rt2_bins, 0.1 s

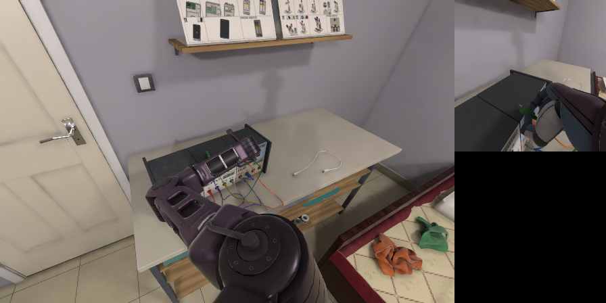R 277 -642 1026, 56 -26 -79, -42 -91 1, 0, tips 15 30 91, 16 45 92, 5 38 52, -8 36 47, -18 35 42. Base. Head -66 39. Camera 94 -75 1501, 31 -71 -63, -92 -40 1

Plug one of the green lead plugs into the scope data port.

0 126 127 128 128 127 128 255 128 128 128 128 128 128 128 128 128 128 128 128 128 128 128 114 117 134 128 128
